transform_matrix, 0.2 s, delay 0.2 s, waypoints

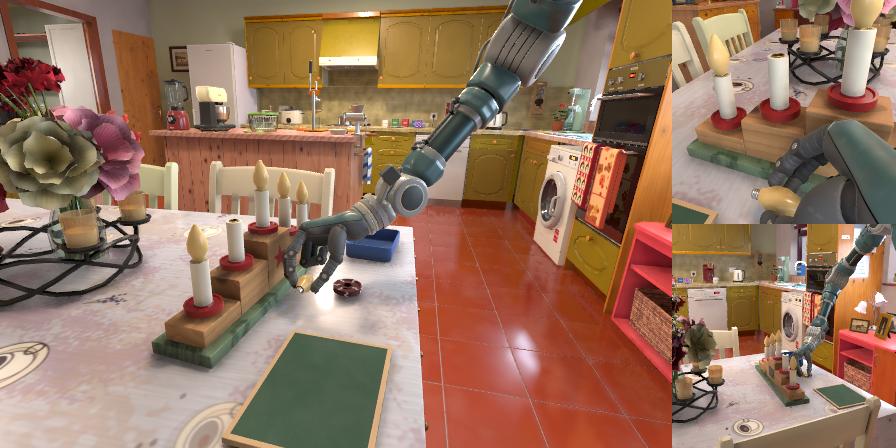R 420 -203 48, 22 62 -75, 98 -13 18, 19, tips 16 29 125, 24 62 125, 6 63 125, -10 42 57, -22 42 51. Base. Camera 313 284 297, 12 -95 -30, -99 -13 2
matrix: -0.013 0.976 0.217 0.420 0.772 -0.129 0.622 -0.203 0.635 0.176 -0.752 0.048; gripper: 0.019; thumb: 0.016 0.029 0.125; index: 0.024 0.062 0.125; middle: 0.006 0.063 0.125; ring: -0.010 0.042 0.057; little: -0.022 0.042 0.051
base: 0.000 0.000 0.000

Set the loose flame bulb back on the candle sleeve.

matrix: -0.013 0.976 0.219 0.418 0.768 -0.130 0.627 -0.202 0.641 0.176 -0.747 0.060; gripper: 0.003; thumb: 0.016 0.040 0.122; index: 0.023 0.057 0.124; middle: 0.006 0.057 0.123; ring: -0.010 0.042 0.056; little: -0.021 0.042 0.051
base: 0.000 0.000 0.001
